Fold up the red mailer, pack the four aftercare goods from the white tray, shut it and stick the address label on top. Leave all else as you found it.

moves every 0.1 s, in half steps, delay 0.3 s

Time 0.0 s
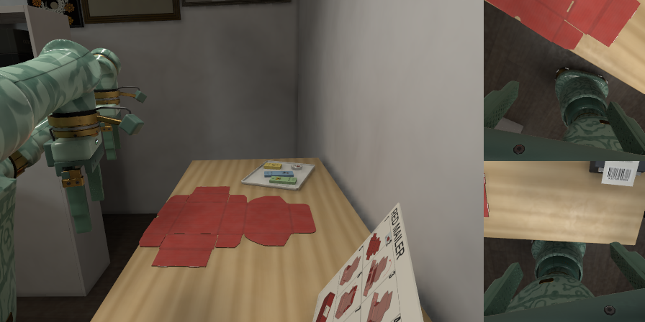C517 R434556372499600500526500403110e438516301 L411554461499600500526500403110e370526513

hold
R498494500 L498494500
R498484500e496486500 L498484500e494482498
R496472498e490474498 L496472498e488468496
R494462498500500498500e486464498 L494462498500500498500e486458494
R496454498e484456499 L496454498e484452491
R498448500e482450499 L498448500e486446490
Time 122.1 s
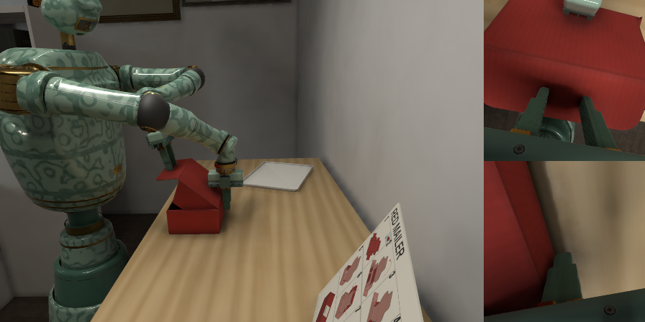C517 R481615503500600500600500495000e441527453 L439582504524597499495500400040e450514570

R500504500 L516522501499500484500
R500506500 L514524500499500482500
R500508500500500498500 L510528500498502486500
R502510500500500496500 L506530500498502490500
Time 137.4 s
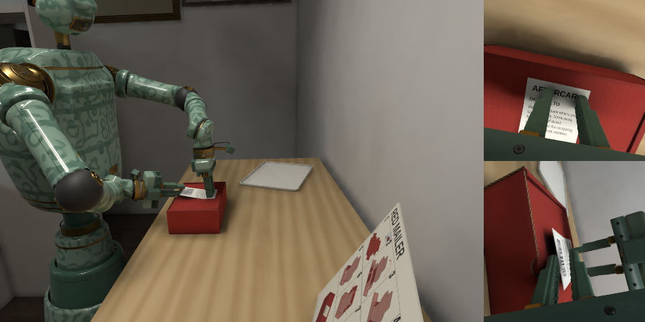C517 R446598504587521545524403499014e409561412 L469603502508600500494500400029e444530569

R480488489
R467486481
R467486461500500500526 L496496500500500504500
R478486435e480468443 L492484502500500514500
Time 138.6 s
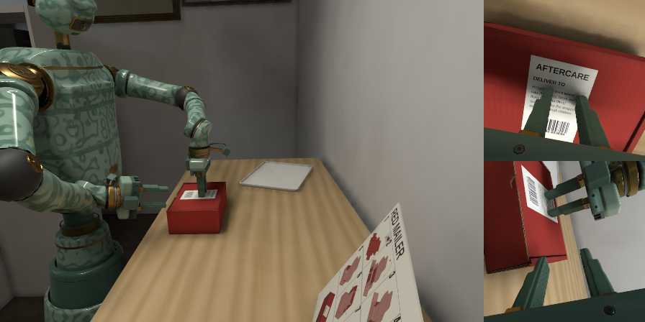C517 R441590467586521546525403498055e392539381 L462603503500600500495500400030e444530570

R510492452 L464508503
R505496478 L482520501
L492512502
L492486502
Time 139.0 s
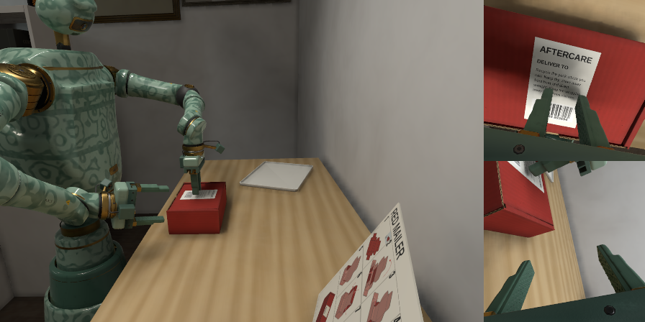C517 R444588451586521546525403498080e380529374 L456601503500600500495500400030e444529571

L480478501
L464492503
L464510503
L482520501
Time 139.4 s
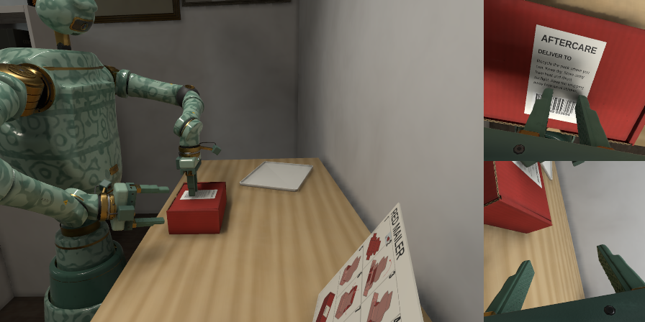C517 R445588450586521546524403498080e380528374 L453600503500600500495500400030e444528572

L494518500
L498508500
hold
hold
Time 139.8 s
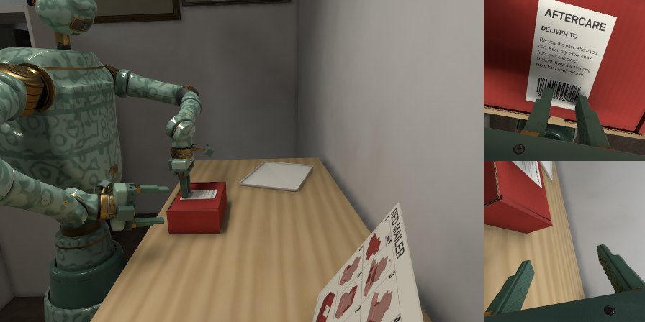C517 R445588450586521546524403498080e380528374 L448604503500600500495500400030e444530572

hold
hold
R500500504
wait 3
L498464508500500500530
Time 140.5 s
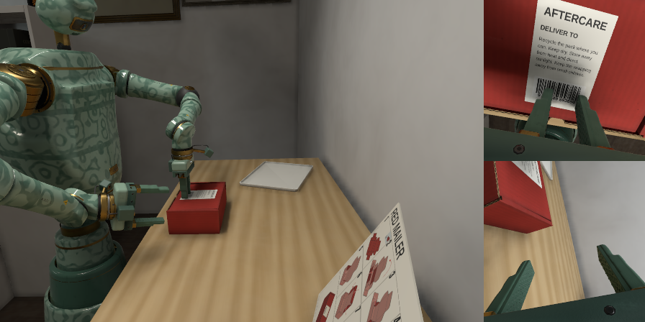C517 R445588451586521546524403498080e380529374 L448604503500600500495500400030e444530572

L497430522
L498428560e500454564
L497440600
L496454622
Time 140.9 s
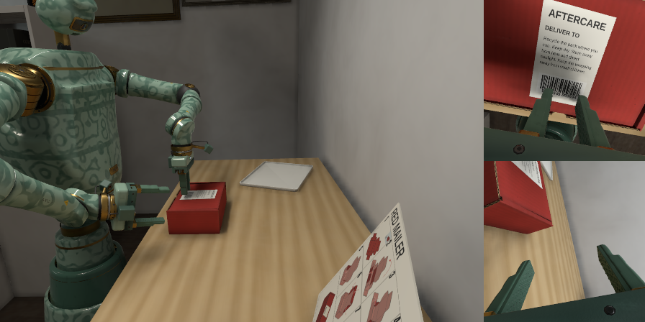C517 R445588451586521546524403498080e380529374 L448596506500600500495500400030e445525575

L498464630502500500540
L496470628502500500540
L496472622502500502525
R498498500 L497476602
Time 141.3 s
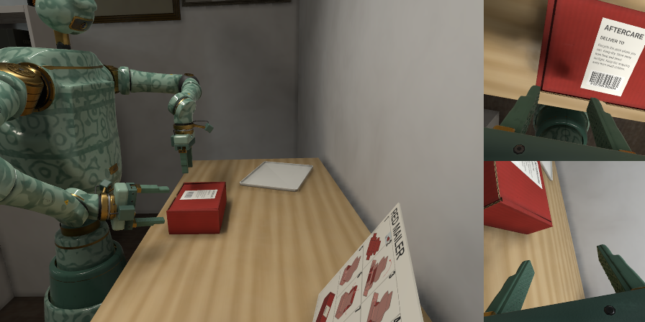C517 R445588451586521546524403498080e380529374 L447586530501600500495500400084e439517600

L496482574
L499490540502500500500
L500496514
L500498502
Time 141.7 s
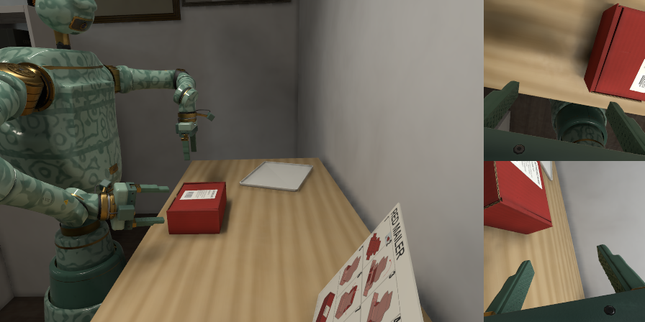C517 R445588451586521546524403498080e380528374 L446581552500600500495500400109e427513620

hold
hold
hold
hold
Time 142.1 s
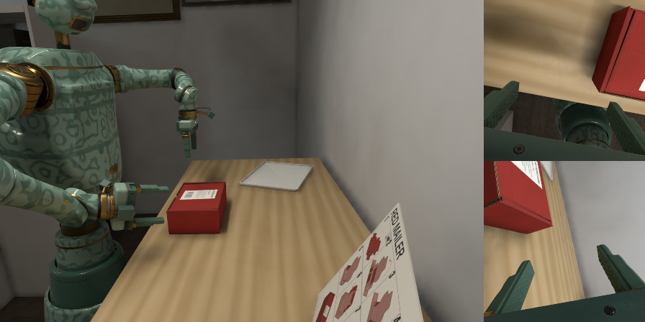C517 R445588451586521546524403498080e380528374 L446580553500600500495500400109e426513621

hold
hold
hold
hold
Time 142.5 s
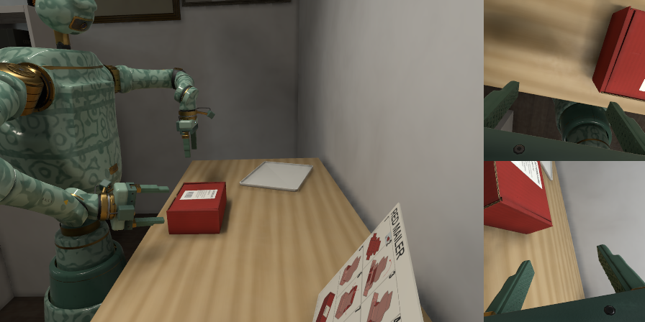C517 R445588451586521546524403498080e380528374 L446580553500600500495500400109e426513621

hold
hold
hold
hold
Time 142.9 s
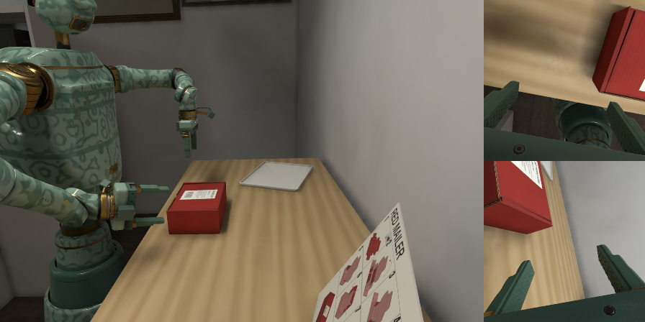C517 R445588451586521546524403498080e380528374 L446580553500600500495500400109e426513621

done
